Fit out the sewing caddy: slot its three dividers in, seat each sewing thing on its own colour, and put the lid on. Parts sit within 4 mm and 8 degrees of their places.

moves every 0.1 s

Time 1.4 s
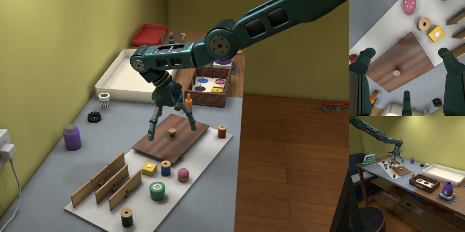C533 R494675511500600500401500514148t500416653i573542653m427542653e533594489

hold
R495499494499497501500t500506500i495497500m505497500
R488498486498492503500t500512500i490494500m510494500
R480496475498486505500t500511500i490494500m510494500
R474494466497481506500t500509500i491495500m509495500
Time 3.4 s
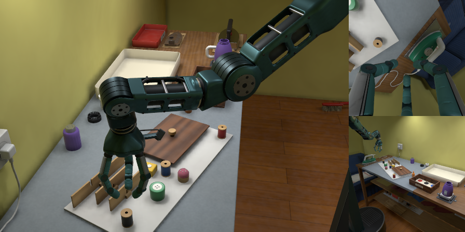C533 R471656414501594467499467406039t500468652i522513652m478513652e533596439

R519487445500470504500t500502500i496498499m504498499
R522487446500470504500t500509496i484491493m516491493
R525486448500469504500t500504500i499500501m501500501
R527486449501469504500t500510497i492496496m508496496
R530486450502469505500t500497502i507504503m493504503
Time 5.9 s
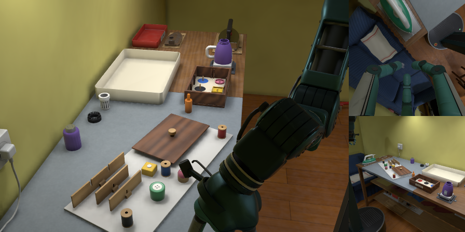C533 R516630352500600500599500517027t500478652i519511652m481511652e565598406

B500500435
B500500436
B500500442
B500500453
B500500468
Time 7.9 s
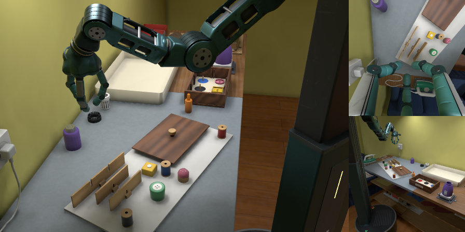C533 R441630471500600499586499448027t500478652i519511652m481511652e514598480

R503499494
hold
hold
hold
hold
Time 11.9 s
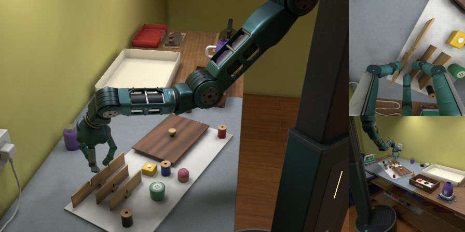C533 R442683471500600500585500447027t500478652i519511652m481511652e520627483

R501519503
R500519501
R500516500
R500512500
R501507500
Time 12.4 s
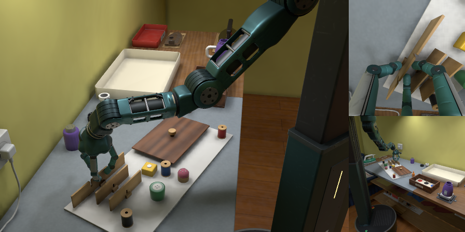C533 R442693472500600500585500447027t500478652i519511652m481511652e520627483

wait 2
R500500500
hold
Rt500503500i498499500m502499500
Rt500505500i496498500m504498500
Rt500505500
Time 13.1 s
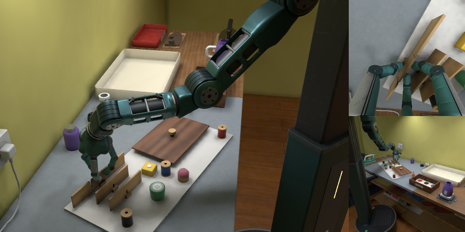C533 R442693472500600500585500447021t500481652i516509652m483510652e520627483

Rt500505500i496498500m504498500
Rt500505500i496498500m504498500
Rt500505500i496498500m504498500
Rt500505500i496498500m504498500
Rt500505500i496498500m504498500
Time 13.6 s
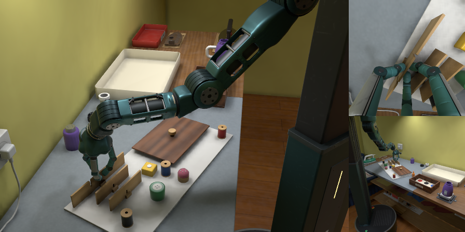C533 R442693472500600500585500447010t500488653i512507653m488507653e520627483

Rt500499500i500500499m505497500
Rt500499499i501500499
Rm506497499
Rm506496499
Rt500507497i494497497m508496495
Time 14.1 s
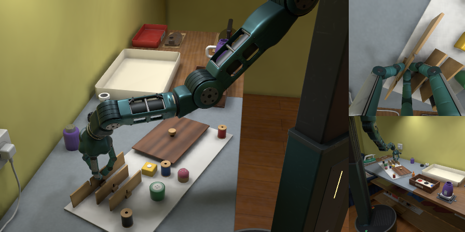C533 R442693472500600500585500447009t500486653i512507652m492505654e520627483

Rt500513494i487492493m514492490
Rt500517491i482490489m518489486
Ri487492491
Ri487493491m516490488
hold
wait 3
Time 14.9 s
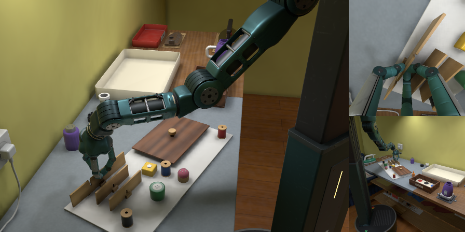C533 R442693472500600500585500447001t500487652i506504649m494503652e520627483

R499499500
hold
hold
hold
R499490501
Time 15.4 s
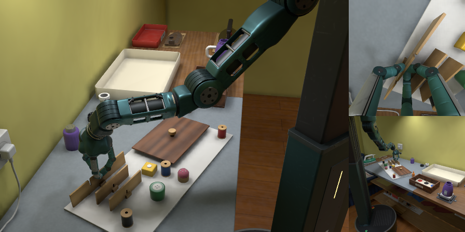C533 R442692472500600500585500447001t500487652i506504649m494503652e519627483

R499479502
R499468507501505501500t500517491m515491489
R499462514501511500500
R498465526500522500500
R497474538500532500500
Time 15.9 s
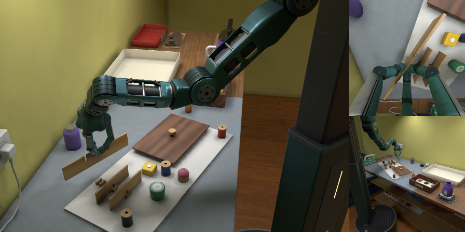C533 R441675481499600500569501428001t500487652i506504649m494503651e518626485

R497483545501537500500
R498488546501538499500
R500493546501538499500
R502495546501538500500
R504497545501538500500
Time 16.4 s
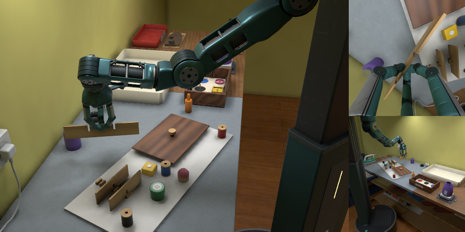C533 R441670506500600501504501400001t500487652i506504649m494503651e508616493

R505498544501538499500
R508499545500538499500
R511499544500538499500
R517500543501538499500
R521499542501537500500m514491490
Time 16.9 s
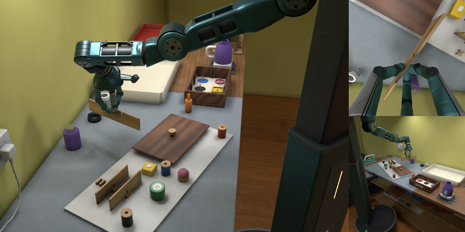C533 R446670528502600501443502418001t500487652i506504649m494503651e500602507

R514500544500534506500
R504499546500532511500
R500500548500532513500
R499499548500533514500
R503500548499536514500
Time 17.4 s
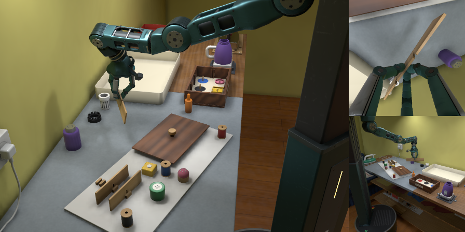C533 R449670553485599504406486468001t500487652i506504649m494503651e504603525

R507500547498538513500
R511500546496540511500
R515500544495542510500
R519499543494543508500
R524500541492544506500
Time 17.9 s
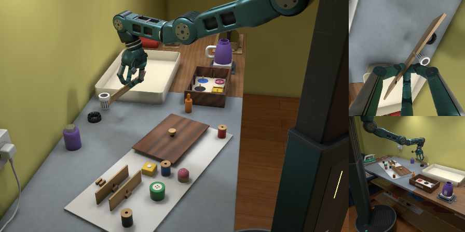C533 R456670580472595515420468551001t500487652i506504649m494503651e512604542

R528499538490544504500
R532500535489543502500t500518490m513491491
R536499531488541500500
R539499528487539499500
R541500525486537497500
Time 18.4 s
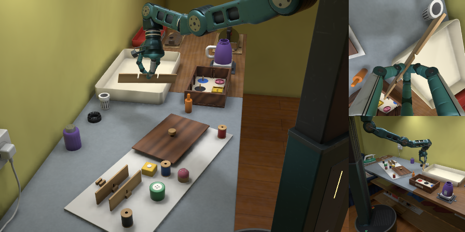C533 R473670596482597513475483595001t500487652i506504649m494503651e524603558

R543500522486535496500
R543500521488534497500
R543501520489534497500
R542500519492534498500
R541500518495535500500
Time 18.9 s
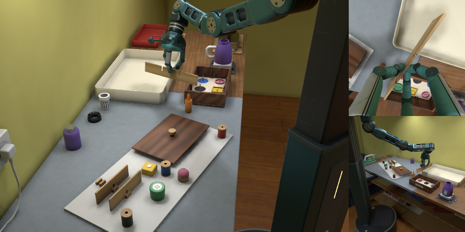C533 R499670609491600500545504589001t500487652i506504649m494503651e541608567

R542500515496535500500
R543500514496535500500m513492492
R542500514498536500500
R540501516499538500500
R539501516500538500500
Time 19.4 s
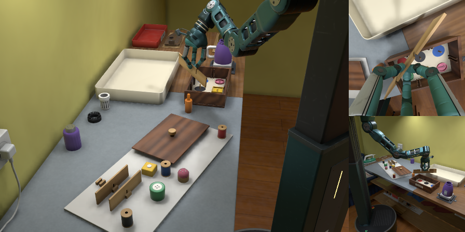C533 R519670617490600501589508546001t500487652i506504649m494503652e559624562

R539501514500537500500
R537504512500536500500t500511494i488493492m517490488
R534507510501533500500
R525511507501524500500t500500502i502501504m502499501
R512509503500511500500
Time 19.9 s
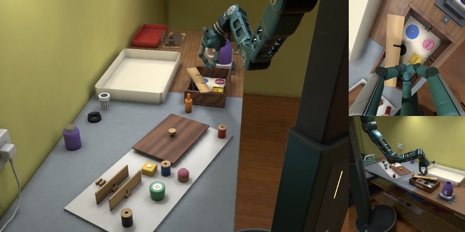C533 R538673623492599507599509486000t500492651i507504650m494503652e570634554

Rt500502501i500500502
Rt500505500i496498500
R500500500500500500500
R498500500500498500500t500499500i500500501m498501499
R495501499499495499500t500484500i513508501m486508500
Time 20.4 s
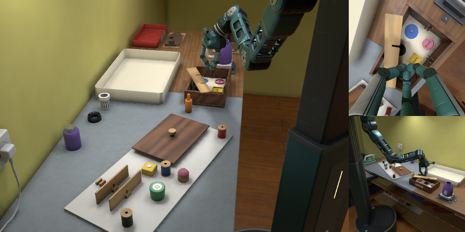C533 R538674623492599506599509486002t500491654i508505654m492505654e570634553

R493501499499494498500t500470501i523513500m479512499
R493502499499494498500t500478499i525514499m475515499
R493502499499493499500t500483498
R493501499499493499500
R494501499500494499500
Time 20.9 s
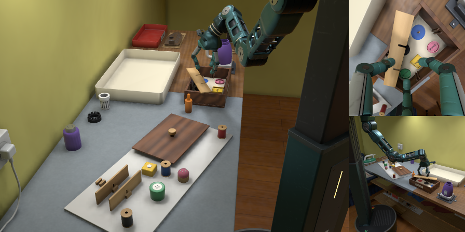C533 R535675623494600504600506498062t500460653i534520653m466520653e567631556

R494502499500494499500
R493502499499493499500
R493501499499493498500
R493501500499494498500
R493502500499494499500
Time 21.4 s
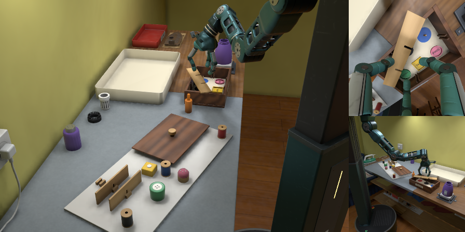C533 R531676622497600502599503510064t500460652i535520653m465520653e565629559

R493502499499494499500
R494502498499494499500
R494501499500494499500
R493501499500493499500
R495501499499495499500
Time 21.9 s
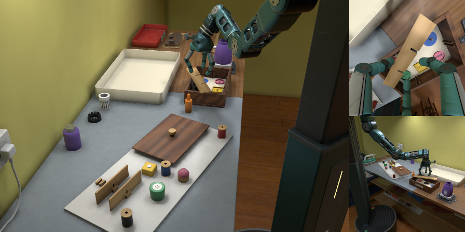C533 R527677621499600500598501522064t500460652i535520653m465520653e562626561

hold
hold
hold
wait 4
R501506500
R501512500501500499500
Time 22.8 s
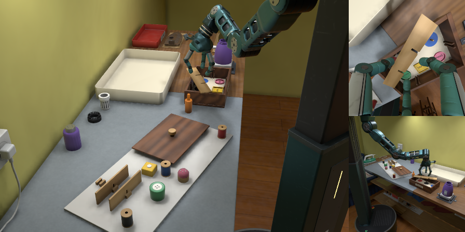C533 R527678621499600500597501522064t500460652i535520653m465520653e562625562

R500514500
R499514500
R500513500
R500510500
R500506500
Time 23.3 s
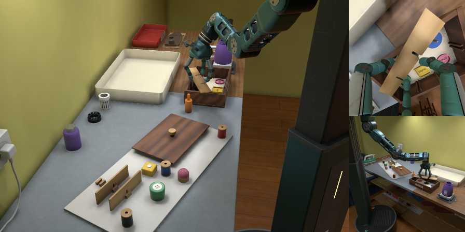C533 R527685621500600500598500522064t500460652i535520653m465520653e562626561

hold
hold
hold
Rt500506500i494497500m505497500
Rt500511500i490494500m510494500
Rt500512500i489494500m511494500
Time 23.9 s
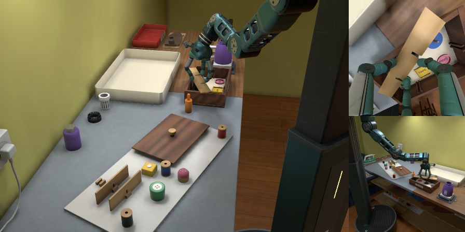C533 R527685622500600501598500522051t500467653i529517653m470517653e562626561

Rt500501499i497498499m502499499
Rt500502498i495497497m505497497
Rt500506497i492495495m508495496
hold
hold
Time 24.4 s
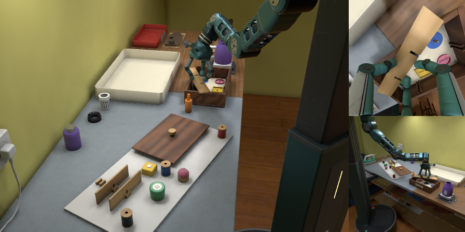C533 R527685621500600501598500522042t500467652i522513650m475514651e562626561

R500496500
R500492500i498499500
R500490501
R500490500t500507499i497498500m507496498
R500489500t500506499i496498499m505497499
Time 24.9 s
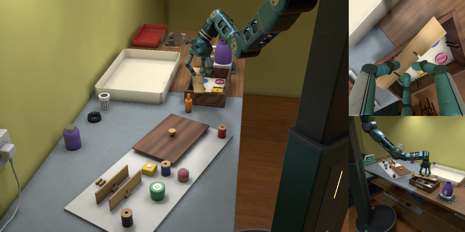C533 R527681621500600501598500522028t500475650i518510649m482511649e562626561

R500490500t500496502i505503503m496503503
R500494500t500495502i506503503m495503503
R500498500t500499501i501500501m500500501
Rt500501501i502501501m498501501
R500500498500501500500t500498501i503501501m498501501
R500501491500503500500t500492501i508505502m492505502
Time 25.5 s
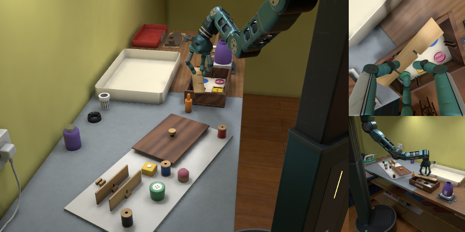C533 R527679621500600501598500522035t500473652i522513651m478513652e562626561

R500502484500506500500t500486500i513508501m487508501
R500503481500507499500t500485500i515509500m485509500
R500503482499507499500t500489500
R499503482499507500500
R499503482500507500500m497502500
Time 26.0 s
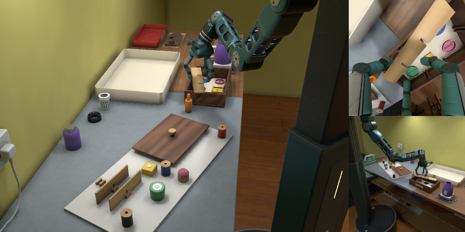C533 R528680613501600500599499511071t500456653i538522652m463522652e563634551

R500503483500506500500
R500502486499505500500
R500501492499503499500
hold
R500500500500500500500
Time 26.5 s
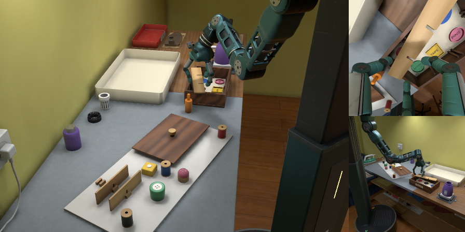C533 R528681606501600500600499502074t500455653i539523652m461523653e564638545

hold
R500500500
R500501500
R500504501
R500506501500500501500
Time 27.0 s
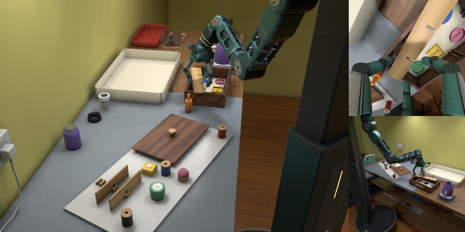C533 R528682606501600500600499502074t500455653i539523652m461523653e564639545

R500507501
R500508501
R500508500
R500507500
R500507500
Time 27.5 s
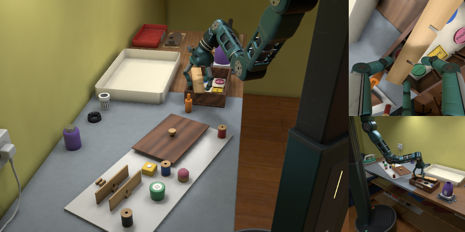C533 R527686607500600500600500502074t500455653i539523652m461523653e564639545

R500506500
hold
hold
Rt500501500i499500500m501499500
R500500500t500505500i496498500m504497500
hold
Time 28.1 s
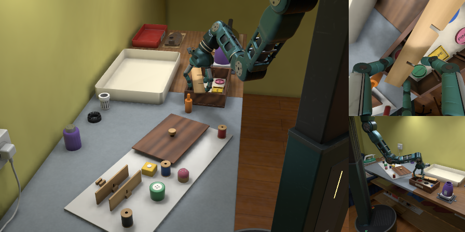C533 R527687607500600500600500502069t500458653i537522652m463521653e564639545

Rt500505500i496498500m504497500
Rt500505500i496498500m505497500
Rt500501500i496498500
Rt500502499i498499500m502499499
Rt500507498i493496498m507496498
Rt500512497i489493497m511493497
Rt500513497i487492496m512493496
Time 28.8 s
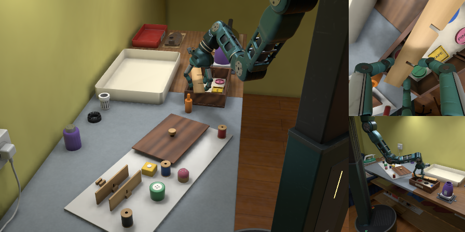C533 R527687607500600500600500502059t500460652i532518652m469518652e564639545

Rt500515497i489493497m511493497
Rt500514497i492494498m509494497
Ri493494498m508494498
Ri493494498m507494498
Ri493494498m507494498
Ri493493498m507493498
R500494500i494493498m507493498
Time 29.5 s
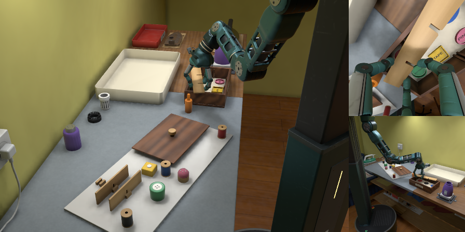C533 R528687607500600500600500502056t500459653i530517651m471517652e564639545

R500486499i494493497m507492497
R506484494501502500500i494492497m506492497
R514487487501504501500i494492497m506492497
R520493481500505501500i495492498m505492498
R522497479500506500500i495491498m505491498
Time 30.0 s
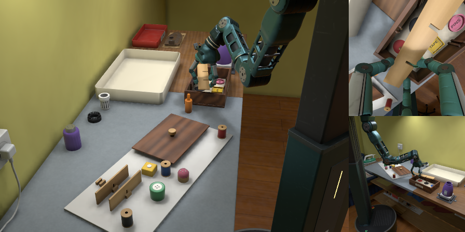C533 R534681600499600501600501496055t500459653i529517651m471517651e567642539

R521499478500506500500i496491498m505491498
R520500478499506500500i496491498m505491498
R520501478499506500500i496491498m504491498
R520501477500505500500t500515496i496491498m504491498
R519501476500506500500i497491498m504491498
